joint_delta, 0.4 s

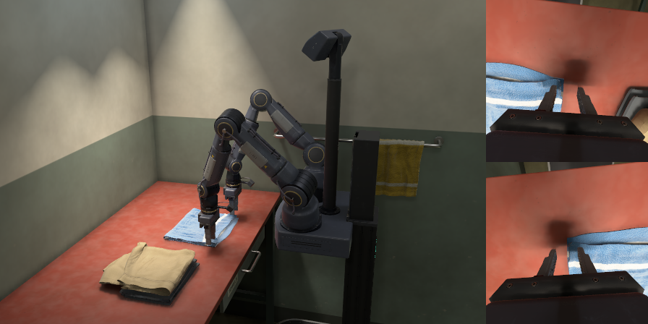R joints -11 49 -4 111 -37 28 42, 420 -133 861, 0 0 -100, 0 100 0, 41. L joints -12 47 -11 111 -29 26 31, 427 163 862, 0 0 -100, 0 100 0, 40. Torso joints 583. Base. Camera -207 1784 1768, 27 -91 -32, -96 -28 -2

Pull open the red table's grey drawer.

R495450515510516540487500 L493452512507511544490500
